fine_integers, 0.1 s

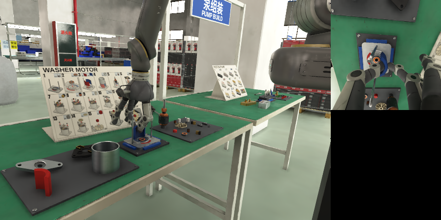R 585 -11 63, 6 -2 -100, 95 -30 6, 4, tips 0 -15 176, 30 97 175, 0 13 178, -30 94 176. Base. Camera 184 688 328, 37 -90 -24, -92 -39 5
58519,-1106,6251,25005,18244,566,411,0,-1489,17585,3034,9717,17546,0,1253,17788,-3034,9401,17595,0,0,0

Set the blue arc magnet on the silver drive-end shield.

58527,-1102,6156,25011,18250,552,661,0,-1689,17585,3034,9891,17535,0,1453,17788,-3034,9475,17611,2,0,4
